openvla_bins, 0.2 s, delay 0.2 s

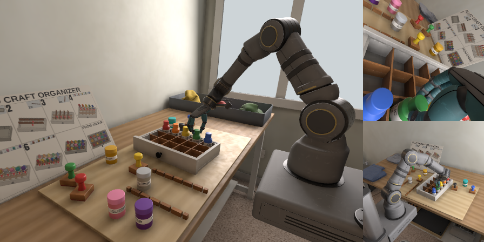R 66 43 881, -6 96 29, -95 4 -32, 19, tips 13 24 104, 18 57 105, 3 54 105. Base. Camera 421, 4 -95 -32

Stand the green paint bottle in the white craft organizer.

128 126 127 128 128 128 79 128 126 128 128 130 128 128 129 128 128 128 128
